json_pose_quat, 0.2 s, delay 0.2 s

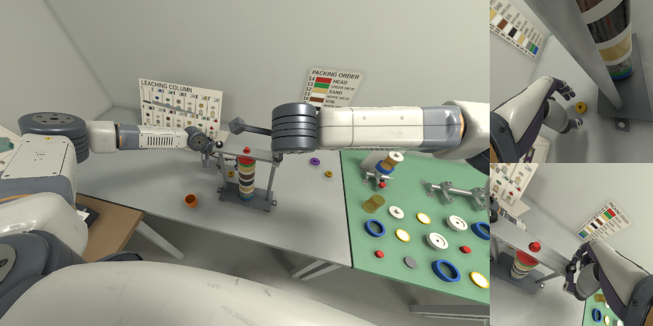R 461 13 276, 2 -1 -100, 100 0 2, 8, tips 17 30 106, 19 61 108, 7 45 64, -10 42 58, -22 41 52. L 549 202 48, 0 1 -100, -55 83 1, 48, tips 15 -15 124, 23 -78 125, 6 -78 125, -10 -40 66, -22 -39 59. Base. Head 15 51. Camera 123 19 654, 61 16 -78, 26 -97 0
{"right": {"position": [0.461, 0.013, 0.276], "rotation": [0.011, 0.706, 0.708, 0.003], "gripper": 0.008, "thumb": [0.017, 0.030, 0.106], "index": [0.019, 0.061, 0.108], "middle": [0.007, 0.045, 0.064], "ring": [-0.010, 0.042, 0.058], "little": [-0.022, 0.041, 0.052]}, "left": {"position": [0.549, 0.202, 0.048], "rotation": [0.000, 0.289, -0.957, -0.003], "gripper": 0.048, "thumb": [0.015, -0.015, 0.124], "index": [0.023, -0.078, 0.125], "middle": [0.006, -0.078, 0.125], "ring": [-0.010, -0.040, 0.066], "little": [-0.022, -0.039, 0.059]}, "base": [0.000, 0.000, 0.000], "head": [0.258, 0.893]}

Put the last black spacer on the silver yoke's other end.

{"right": {"position": [0.460, 0.013, 0.275], "rotation": [0.011, 0.706, 0.708, 0.002], "gripper": 0.004, "thumb": [0.017, 0.031, 0.106], "index": [0.019, 0.057, 0.106], "ring": [-0.011, 0.042, 0.057], "little": [-0.021, 0.041, 0.052]}, "left": {"position": [0.546, 0.196, 0.044], "rotation": [0.001, 0.280, -0.960, 0.001], "gripper": 0.050, "thumb": [0.015, -0.014, 0.124], "index": [0.023, -0.079, 0.125], "middle": [0.007, -0.079, 0.125], "little": [-0.021, -0.039, 0.060]}}
